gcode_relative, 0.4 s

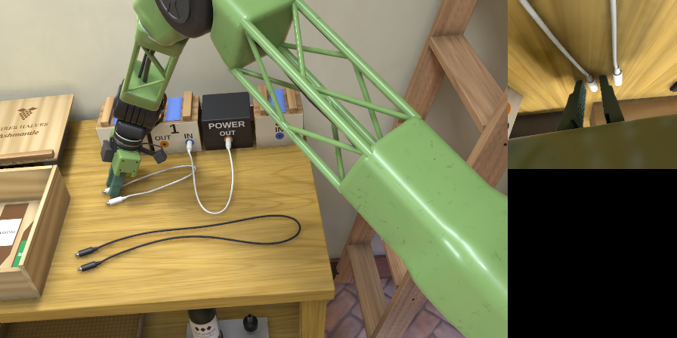R 1032 87 853, 17 41 -90, -92 38 0, 25. Base. Camera 141 390 1697, 57 -47 -68, -67 -74 -5

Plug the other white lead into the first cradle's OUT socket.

G91 G1 X-0.1 Y1.0 Z-0.8 A0.0 B0.0 C0.0 S1.3
